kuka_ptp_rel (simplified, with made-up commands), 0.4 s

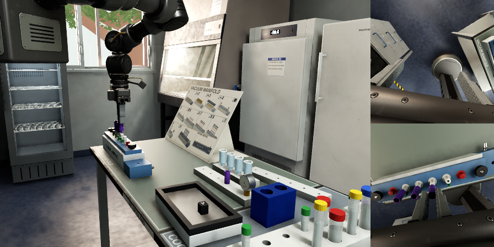R joints 89 16 -112 103 -68 -5 43, 473 -124 157, 0 0 -100, -73 -68 0, 16. L joints -34 145 29 103 -59 37 145, 503 384 452, 0 0 -100, 0 -100 0, 110. Torso joints 864. Base. Camera -502 -669 362, 94 28 -20, 29 -96 0

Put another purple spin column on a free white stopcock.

R: PTP_REL {A1 -0.90, A2 -0.34, A3 -0.35, A4 -0.89, A5 0.48, A6 -0.64, A7 -0.52}
R: GRIP(14.5)
